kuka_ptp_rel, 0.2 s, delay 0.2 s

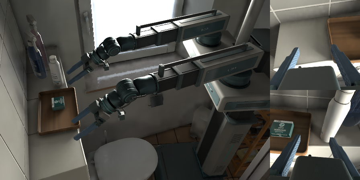R joints -22 95 97 -17 -36 20, 794 90 463, 82 15 -56, 18 -98 1, 64. L joints 19 68 67 11 -38 -14, 743 384 453, 79 15 -60, 19 -98 0, 70. Torso joints 913. Camera 614 931 1126, -11 -74 -67, -99 11 4

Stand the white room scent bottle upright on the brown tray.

R: PTP_REL {A1 0.98, A2 -1.6, A3 -1.6, A4 1.41, A5 0.19, A6 -1.71}
R: GRIP(80.0)
L: PTP_REL {A1 0.84, A2 -3.6, A3 -3.6, A4 1.03, A5 -0.21, A6 -1.31}
L: GRIP(80.0)
